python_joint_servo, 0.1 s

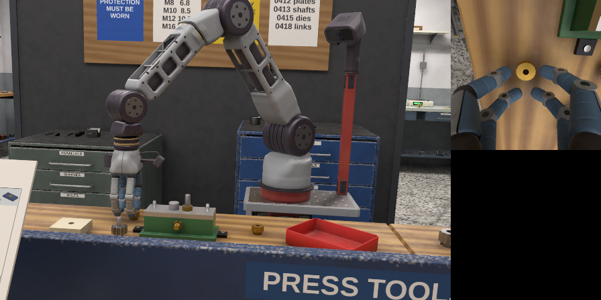R joints 46 33 101 0 46 -50, 691 -404 25, 0 0 -100, 100 7 0, 38, tips 18 -27 146, 18 27 146, -18 15 146, -18 -14 146. Torso joints 356. Camera 1750 -81 363, -98 -8 -17, -9 100 3
arm.servo_j([0.802, 0.574, 1.768, -0.001, 0.799, -0.871])
arm.gripper.move(0.038)
arm.move_thumb(0.018, -0.027, 0.146)
arm.move_index(0.018, 0.027, 0.146)
arm.move_middle(-0.018, 0.015, 0.146)
arm.move_ring(-0.018, -0.014, 0.146)
torso.move(0.356)

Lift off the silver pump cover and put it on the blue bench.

arm.servo_j([0.784, 0.525, 1.757, -0.001, 0.858, -0.854])
arm.gripper.move(0.058)
arm.move_thumb(0.018, -0.038, 0.146)
arm.move_index(0.018, 0.038, 0.146)
arm.move_middle(-0.018, 0.034, 0.146)
arm.move_ring(-0.018, -0.034, 0.146)
